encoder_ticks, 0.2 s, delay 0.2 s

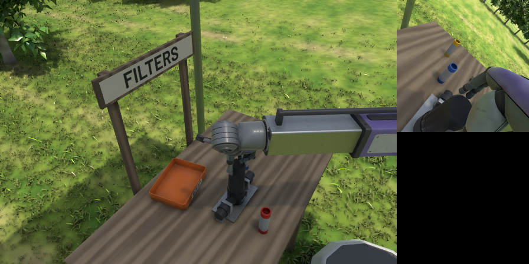R joints -29 93 203 -32 -113 119, 648 221 1035, 0 0 -100, -13 -99 0, 64, tips 15 8 122, 24 86 123, 6 88 123, -9 31 78, -19 32 70. Torso joints 703. Base. Camera 444 841 1688, 38 -69 -62, -89 -44 -5
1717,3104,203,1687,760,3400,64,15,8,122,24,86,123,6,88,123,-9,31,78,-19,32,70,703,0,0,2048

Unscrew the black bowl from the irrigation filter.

1717,3091,202,1691,772,3406,48,15,16,122,24,77,123,6,75,123,-9,31,77,-18,32,71,703,0,0,2048
